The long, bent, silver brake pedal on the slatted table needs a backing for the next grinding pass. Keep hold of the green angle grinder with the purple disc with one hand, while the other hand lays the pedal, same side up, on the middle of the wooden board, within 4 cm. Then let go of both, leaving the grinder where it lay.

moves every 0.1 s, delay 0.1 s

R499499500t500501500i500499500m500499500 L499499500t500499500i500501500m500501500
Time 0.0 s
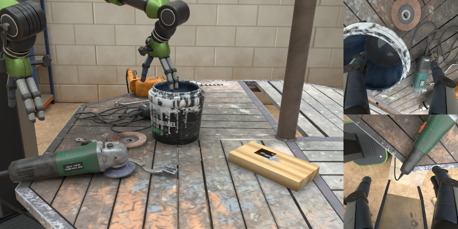C520 R405572453500600500572500431126t500425646i512574647m488574647e344488476 L489572523500600500428500569126t500575645i512426647m488426647e431484549

R499500500501498499500t500509500i500491500m500491500 L499497500499502497500t500491500i500509500m500509500
R500501499502494497500t500512500i500488500m500488500 L498493500498506493500t500488500i500512500m500512500
R501503498503487495500t500511500i500489500m500489500 L496486499497513489500t500489500i500511500m500511500
R503504496503479492500t500510499i500490499m500490499 L492478496498521487500t500489500i500511500m500511500
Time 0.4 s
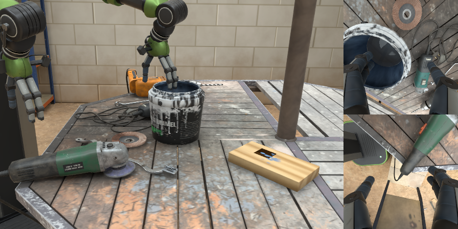C520 R405573452502600502575500433112t500435646i512564647m488564647e344488476 L489571523504600499431504572113t500566646i512436647m488436647e429485550

R504506494503471490500t500511500i500489500m500489500 L488475489500529487500t500489500i500511500m500511500
R506507493503467489500t500511500i500489500m500489500 L483477482502533488500t500489500i500511500m500511500
R506507492502465488500t500504500i500497500m500497500 L479484475505535490500t500489500i500511500m500511500
R507508493500464488500t500514500i500489500m500489500 L476491471506536492500t500489500i500511500m500511500
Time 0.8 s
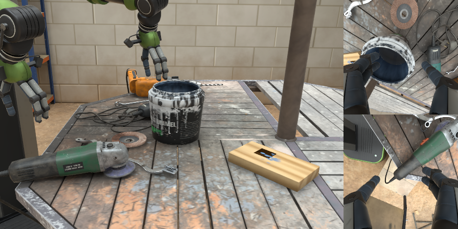C520 R407575451511599508592492461088t500447646i512552647m488552647e345488476 L485564519517598495459512590088t500553646i512448647m488448647e416489555

R507508493499464487500t500501500i500500499m500500499 L475496469508536493500t500489500i500511500m500511500
R507508493498464487500t500513500i500490500m500490500 L475499470509536494500t500489500i500512500m500512500
R506507493497464487500t500498500i500501500m500501500 L475500470509536495500t500498500i500501500m500501500
R506508493496464487500 L475502470510536497500t500491499i500507499m500507499
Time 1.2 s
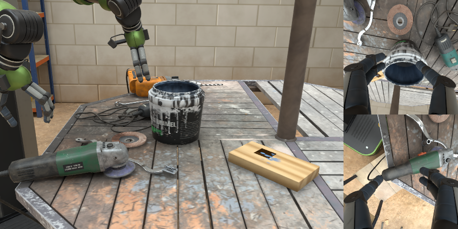C520 R410578448522597514598478502075t500455646i512546647m488546647e344488476 L478562508523597496501504600063t500541646i512461647m488461647e409490557

R506508494495465486500 L475503470510536498500t500496500i500504500m500504500
R507508493494465485500 L475505469511535499500t500495500
R507508493493466484500 L476507470511536499500t500492499i500506500m500506500
R507508493492466484500 L476509470511536499500t500482496i500514498m500514498
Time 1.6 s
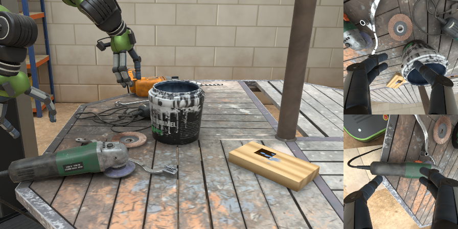C520 R413581446530593520583464542079t500452646i512548647m488548647e340489478 L469564498524597498541492591054t500536646i512465647m488465647e407490556

R507508493491466484500 L477511471511536500500t500501500i500501500m500501500
R506508493491467484500 L477512471511536501500t500505501
R506508494490467483500 L477513471511536502500t500510502
R507508494489468483500 L477513472511536502500
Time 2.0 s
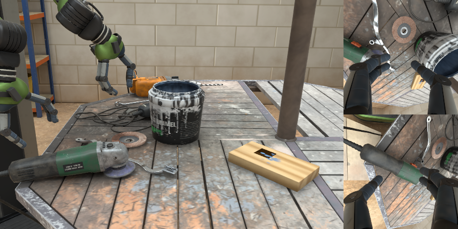C520 R416583443538589526552457573080t500451646i512548647m488548647e336490480 L462568488524597501575481564047t500532645i512468647m488468647e406490553

R507508494488468482500 L477513471511536502500
R507508493488469482500 L477514472510536503500
R506508493488471482500 L478513473510534503500
R506507495489474483500 L480512476509531503500
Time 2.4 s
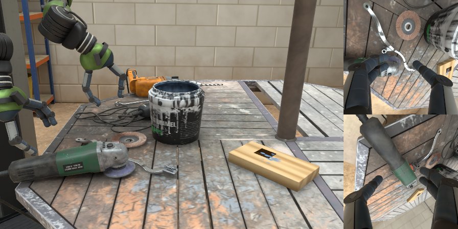C520 R419586441545584531512461591080t500451646i512548647m488548647e332490481 L454572478522597505594478524051t500535646i512467647m488467647e405489549

R505506496490479486500 L483509480507527502500
R504504496492483488500 L486507484505522502500
R502503497494488492500 L491505489503515502500
R501501498 L495503494
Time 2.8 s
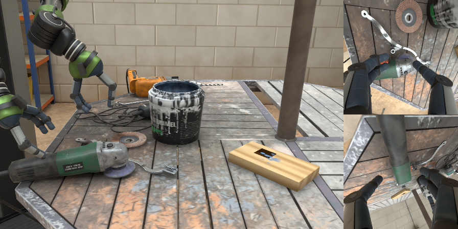C520 R421588439550580534482471594080t500451646i512548647m488548647e332490480 L449576471521597507598479492051t500535646i512467647m488467647e405488545

R500500499498498498500 L498501498501503501500
hold
hold
hold
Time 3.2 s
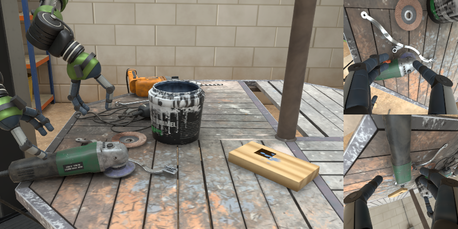C520 R421589439551579534478474594080t500451646i512548647m488548647e333490480 L448576469520598507597481487051t500535646i512467647m488467647e405488544

R500499501
hold
L499499502
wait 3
L500499501
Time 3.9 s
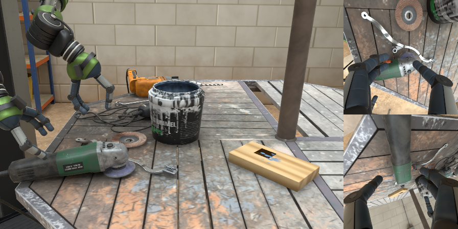C520 R421589439551579534479474594080t500451646i512548647m488548647e333490480 L448576470520598507597481488051t500535646i512467647m488467647e405488545

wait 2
Re498504501 Le500504502
hold
Re495509504 L499499501e499510505
Re495510504 Le499511505
R499499502e494513505 Le499513506
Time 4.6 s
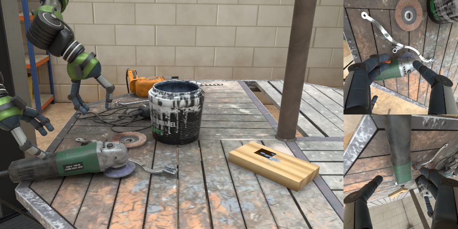C520 R421589439551579534479474594080t500451646i512548647m488548647e332491480 L448576470520598507597481488051t500535646i512467647m488467647e405490545

Re494513505 Le499514505
Re494514505 L500499501e499515505
Re494516505 L500499501e499516506
Re493517505 Le499518506
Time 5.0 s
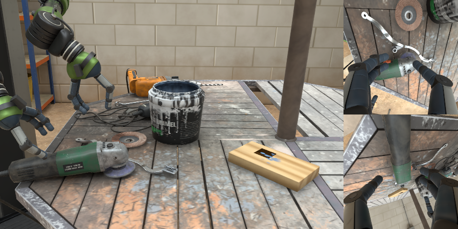C520 R421588439551579534479474594080t500451646i512548647m488548647e329496482 L448576470520598507597481488051t500535646i512467647m488467647e404494547

Re493519505 Le499519506
Re493520505 Le499521506
Re493521505 Le499522506
Re493522505 Le499523506
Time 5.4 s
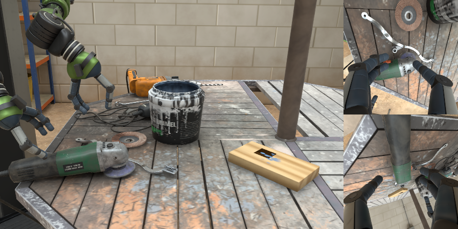C520 R421588439551579534479474594080t500451646i512548647m488548647e327502484 L448576470520598507597481488051t500535646i512467647m488467647e404501550

R500499500e493523505 Le499524505
Re494525505 Le499525505
Re494526505 Le499526504
Re494526505 Le499527504
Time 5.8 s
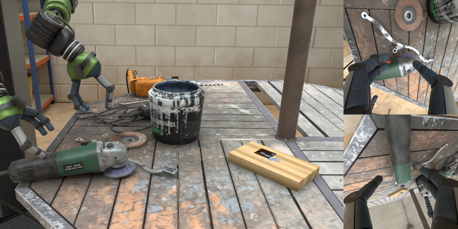C520 R421588439551579534479474594080t500451646i512548647m488548647e324510486 L448576470520598507597481488051t500535646i512467647m488467647e404509551

Re495526504 Le500527503
Re495526504 Le500527502
R500499501e496526503 Le500527501
Re496526503 Le500527501
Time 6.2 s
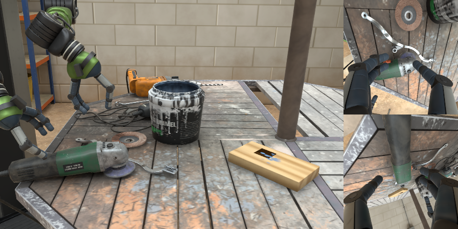C520 R421588439551579533479474594080t500451646i512548647m488548647e322519488 L448576470520598507597481488051t500535646i512467647m488467647e403518553

Re497526502 Le500527500
Re498526502 Le500527499
Re498527501 Le500526499
Re499527501 Le500526498
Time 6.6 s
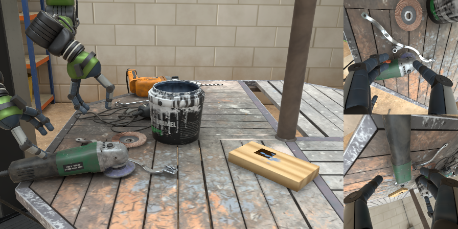C520 R421588439551579533479474594080t500451646i512548647m488548647e321528489 L448576470520598507597481488051t500535646i512467647m488467647e403527553

Re499527501 Le500526497
Re500527500 Le501526497
Re500527500 Le501526496
Re501527499 Le501526495
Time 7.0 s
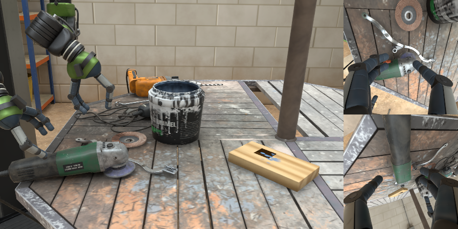C520 R421588439551579533479474594080t500451646i512548647m488548647e320537489 L448576470520598507597481487051t500535646i512467647m488467647e403536552

Re501527499 Le501526494
Re502527499 Le501526494
Re502527498 Le501526493
Re503527498 Le501526493
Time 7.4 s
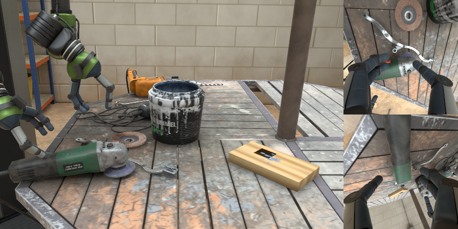C520 R421588439551579533479474594080t500451646i512548647m488548647e320546489 L448576470520598507597481488051t500535646i512467647m488467647e404545550

Re504527497 Le501525492
Re504527497 Le502525492
Re505527496 Le502525491
Re506527496 Le502525490
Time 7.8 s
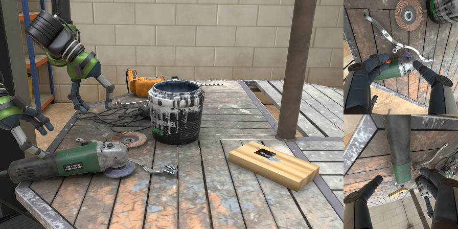C520 R421588439551579533479474594080t500451646i512548647m488548647e321555488 L448576470520598507597481487051t500535646i512467647m488467647e404553548

Re506527495 Le502525490
Re507527495 Le502524489
Re507527495 Le502524488
Re507526494 Le502523488
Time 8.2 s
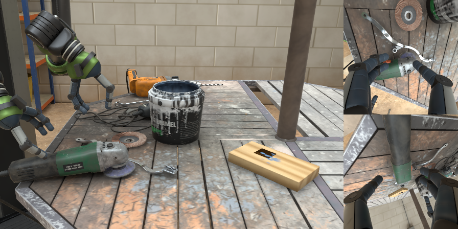C520 R421588439551579533479474594080t500451646i512548647m488548647e323564487 L448576470520598507597481488051t500535646i512467647m488467647e405562545

Re507523494 Le502520489
R500500501e507520495 Le502517490
Re506517495 Le502515492
Re506516496 Le501514492
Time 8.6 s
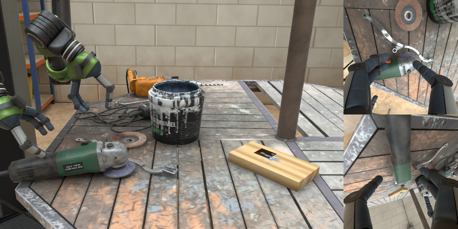C520 R421588439551579533479474594080t500451646i512548647m488548647e325572485 L448576470520598507597481487051t500535646i512467647m488467647e405569541

Re505514496 Le501512493
Re505512496 Le501511494
Re504511497 L499501501e501509495
R499500501 Le501508495
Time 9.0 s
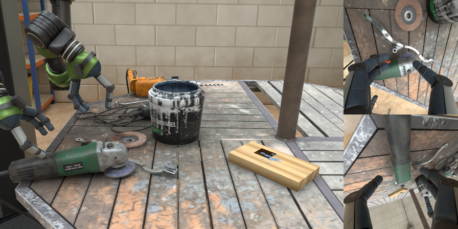C520 R421588439551579534479474594080t500451646i512548647m488548647e327577484 L448576470520598507597481488051t500535646i512467647m488467647e406573538

hold
Re503506498 Le501505497
L500500501
hold
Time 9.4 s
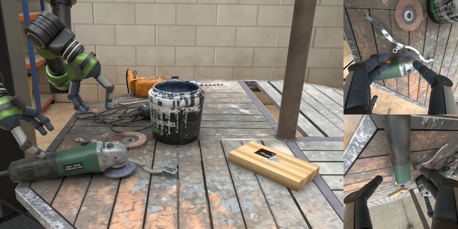C520 R421588439551579534479474594080t500451646i512548647m488548647e328580483 L448576470520598507597481488051t500535646i512467647m488467647e406575537

hold
hold
R500503502 L500509500t500495500i500505500m500505500
R500506503500501500500 L501520499
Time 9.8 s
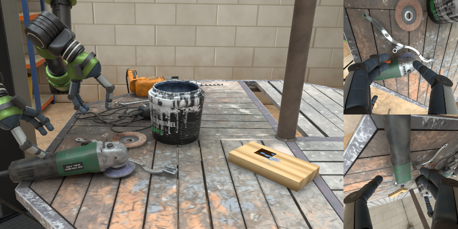C520 R421588439551579534479474594080t500451646i512548647m488548647e328580483 L448576470520598507597481488051t500535646i512467647m488467647e406576536

R500511504500502500500 L502535499t500495500i500505500m500505500
R500514505499503500500 L502545499499501499500t500495500i500505500m500505500
R500515506 L501549500t500496499i500503499m500503499
R500514506 L500547500t500487497i500510498m500510498
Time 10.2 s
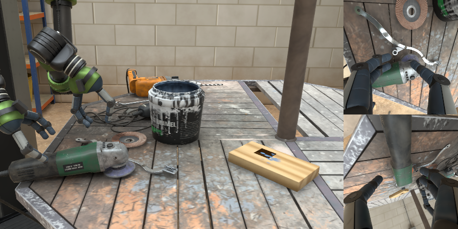C520 R421592440552579532481474595080t500451646i512548647m488548647e326580485 L449588469521598507597480487039t500529646i512472647m488472647e406577541

R499511504500501500500 L500539501499500500500t500496499i500503499m500503499
R499509503 L500531501t500491498i500508499m500508499
R499506502 L500519501t500505501i500497501m500497501
Li500497501m500497501
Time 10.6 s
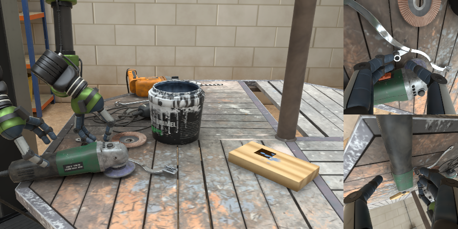C520 R421596441552579532482474595080t500451646i512548647m488548647e324580486 L449601469521598507597480487024t500520644i512479645m488479645e404578547

Lt500506502
hold
R500499501
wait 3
R500499501
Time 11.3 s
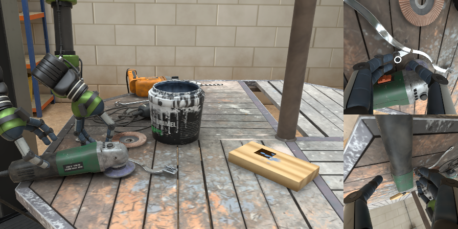C520 R421597441552579532482474595080t500451646i512548647m488548647e324580487 L449602469521598506597480487034t500526646i512475646m488475646e404579548

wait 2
R499507503 L499506501
R498515506500500499500 L499511501
R498524508 L499517501
R498527509t500503500i500496500m500496500 L500518500
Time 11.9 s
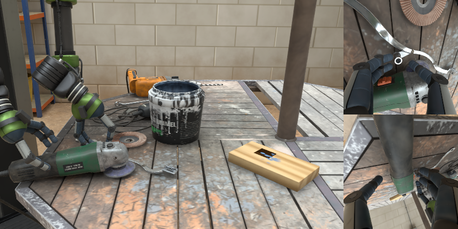C520 R421600442552579532482474595080t500451646i512548647m488548647e323580487 L449605469521598507597480487034t500526646i512475646m488475646e404579549

R498526508t500504500i500495500m500495500 L500517500
R498521506 L500514500
R498513504t500504500i500495500m500495500
Rt500504500i500495500m500495500
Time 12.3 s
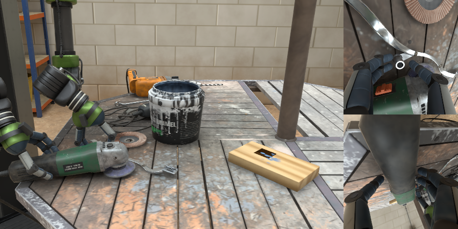C520 R420608445553579532482474595072t500455646i512544647m488544647e318580490 L449610469521598507597480487034t500526646i512475646m488475646e404579550

Rt500504500i500495500m500495500
Rt500504500i500495500m500495500 Lt500495500i500504500m500504500
Rt500505500i500495500m500495500 L500500501
Rt500505500i500495500m500499500 Lt500495500i500504500m500504500
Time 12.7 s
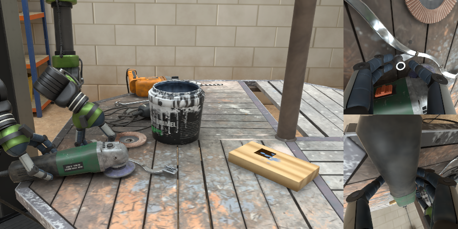C520 R420609445553579532482474595063t500459646i512538647m488539647e318580490 L449611469521598506597480487031t500524646i512476646m488476646e404579550

Rt500500499i500495500 Lt500495500i500504500m500504500
Ri500495500m500501500 Lt500495500i500504500m500504500
Ri500495500 Lt500495500i500504500m500504500
Rt500512499i500492499m500491499 Lt500495500i500504500m500504500
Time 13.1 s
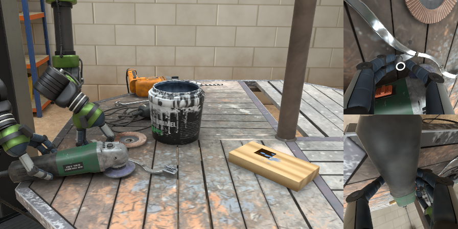C520 R420609445553579532482474595060t500460645i512534647m488539647e318580490 L449611469521598506597480487020t500518646i512481646m488481646e404579550

Rt500525495i500484496m500482497 Lt500495500i500504500m500504500
Rt500534490i500477493m500475494 Lt500495500i500504500m500504500
Ri500476493 Lt500497500i500502500m500505500
Rt500533490i500475493m500474494 Lt500489495i500508497m500507497
Lt500479488i500516493m500515493
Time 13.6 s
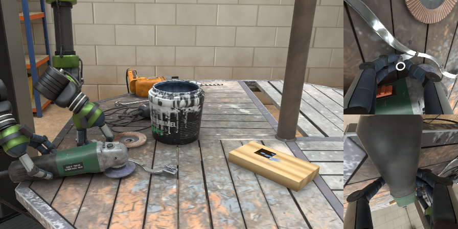C520 R420609445553579532482474595055t500463645i512533647m488537646e318580490 L449611469521598506597480487012t500514646i512484647m488485647e404579550

Lt500475485i500520491m500518491
Lt500481490i500516493m500514494
hold
R500499501
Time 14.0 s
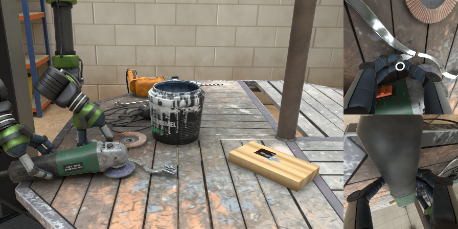C520 R420609445553579532482474595055t500463645i512533647m488537646e318580491 L449611469520598506597481487009t500511644i512485646m488486646e404579550

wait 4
L499498501
hold
hold
L500491502
L499484503
L499475504
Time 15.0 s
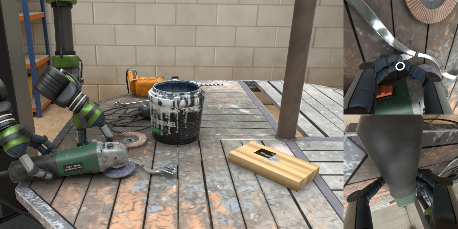C520 R420609445553579532482474595055t500463645i512533647m488537646e318580490 L449611469520598506597481487009t500511644i512485646m488486646e404579550

L498467505
L499460506t500479489i500518492m500517493
L498455507t500477487i500521491m500519491
L499455508t500474485i500523489m500521490
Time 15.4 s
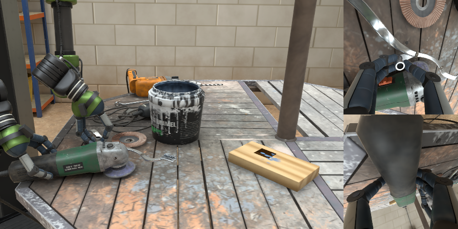C520 R420609445553579532482474595055t500463645i512533647m488537646e318580490 L448601470520598506597480487009t500511644i512485646m488486646e404579549

L498457507
L499463507t500475485
L499468506
L499479504
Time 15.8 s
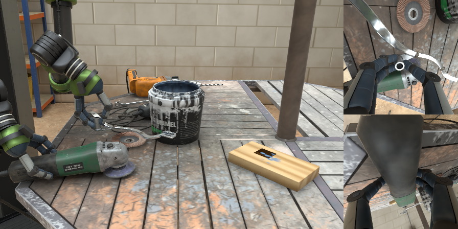C520 R420609445553579532482474595055t500463645i512533647m488537646e318580490 L448587473520598506597480487008t500511644i512485646m488486646e405578545

hold
hold
hold
L500498501501500499500
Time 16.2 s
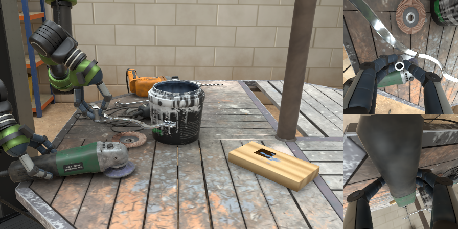C520 R420609445553579532482474595055t500463645i512533647m488537646e318580490 L448582473520598506597480487008t500511644i512485646m488486646e405578543

hold
hold
hold
L506498494
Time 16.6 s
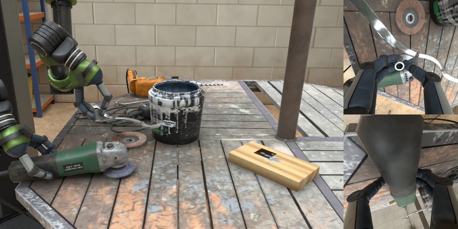C520 R420609445553579532482474595055t500463645i512533647m488537646e318580490 L448582473521598507597480487008t500511644i512485646m488486646e405577543

L514498487500501499500t500476487
L525498477500502499500
L534499470500503500500
L543499465499504500500
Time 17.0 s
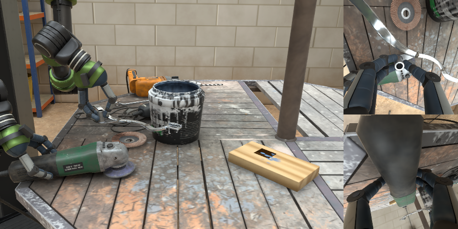C520 R420609445553579532482474595055t500463645i512533647m488537646e318580490 L453582468521598507597480486008t500511644i512485646m488486646e407576539

L549499463499504500500
L554499464499504499500
L557499466499504499500
L560499470499505499500
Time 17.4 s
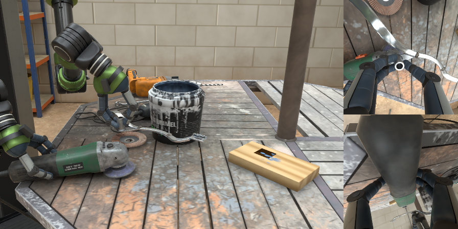C520 R420609445553579532482474595055t500463645i512533647m488537646e318580490 L470582456520598506596481481008t500511644i512485646m488486646e414572529

L562500474499505499500
L563500480499505499500
L565501484499504499500
L566501490499504499500
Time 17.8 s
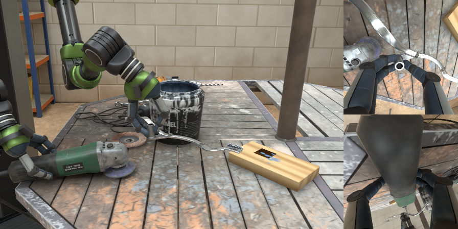C520 R420609445553579532482474595055t500463645i512533647m488537646e318580491 L491583447520598505595481476008t500511644i512485646m488486646e424565520

L567502495499504498500
L567503500499505498500
L567503504499505499500
L567504507499505499500
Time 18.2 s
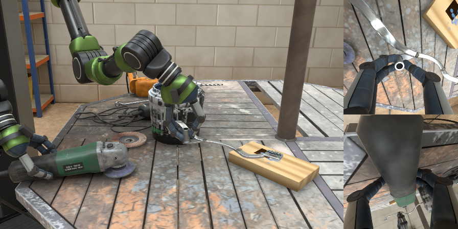C520 R420609445553579532482474595055t500463645i512533647m488537646e318580491 L514585445521598504594481472008t500511644i512485646m488486646e435558515

L566506510499504499500
L563508513499504499500
L560510516499504499500t500477487i500524488m500522489
L554511520499504499500
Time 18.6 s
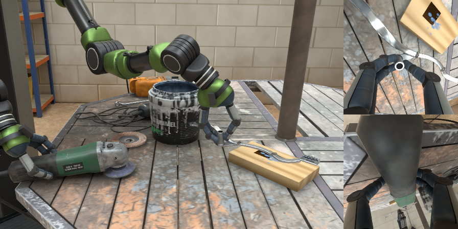C520 R420609445553579532482474595055t500463645i512533647m488537646e317580491 L536588448521598503593481467008t500511644i512485646m488486646e448550514

L548513523499504498500
L540515523
L533517521499502499500
L526518517
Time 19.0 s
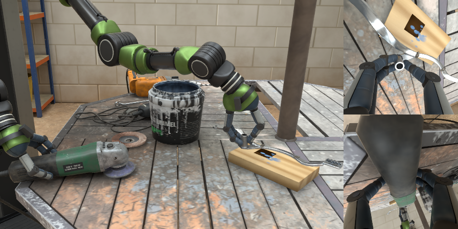C520 R420609445553579532482474595055t500463645i512533647m488537646e317580491 L552593455521598501591481464008t500511644i512485646m488486646e457544517

L520519514499501499500
L514518509
L508517506
L504513503
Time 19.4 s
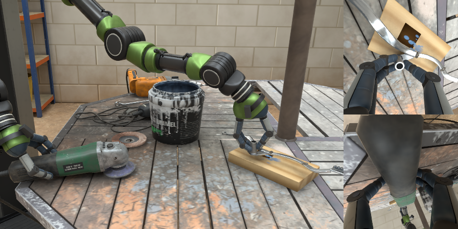C520 R420609445553579532482474595055t500463645i512533647m488537646e317580491 L559600459521598501591481463008t500511644i512485646m488486646e462539518

L501510502
hold
L499500501
hold
